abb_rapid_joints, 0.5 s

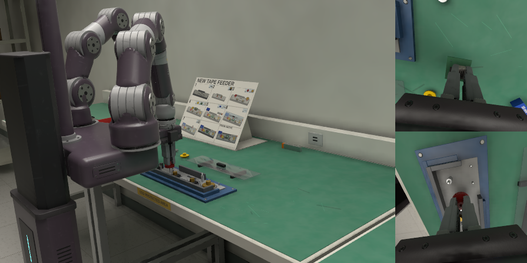R joints -44 29 31 99 0 22 133, 324 64 59, 0 0 -100, 100 1 0, 11. L joints 16 22 29 113 1 15 -17, 359 277 75, 0 -1 -100, 0 100 -1, 12. Torso joints 728. Base. Camera -484 -1183 527, 58 77 -24, 79 -61 -6
T_ROB_R: MoveAbsJ [-43.8,28.8,30.8,98.7,-0.1,21.6,133.3], vmax, fine, tool0;
T_ROB_R: g_MoveTo 11.1;
T_ROB_L: MoveAbsJ [16.4,22.3,29.0,113.3,0.9,15.5,-17.1], vmax, fine, tool0;
T_ROB_L: g_MoveTo 11.8;
Set_torso [728.2];
Set_base [0.0,0.0,0.0];

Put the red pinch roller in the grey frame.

T_ROB_R: MoveAbsJ [-43.7,29.6,30.9,98.1,-0.1,21.3,133.3], vmax, fine, tool0;
T_ROB_R: g_MoveTo 1.1;
T_ROB_L: MoveAbsJ [16.4,22.4,29.0,113.2,0.9,15.6,-17.1], vmax, fine, tool0;
T_ROB_L: g_MoveTo 1.1;
Set_base [0.1,0.0,0.0];
